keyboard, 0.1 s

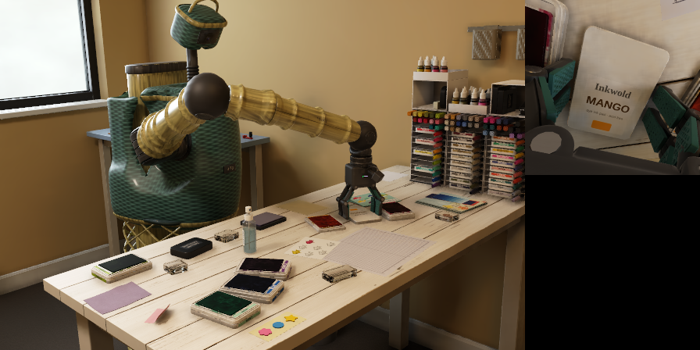R 272 529 1632, -1 100 1, -96 0 -29, 92. Base. Camera 542, -1 24 97, 100 3 0

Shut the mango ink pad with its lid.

> x20
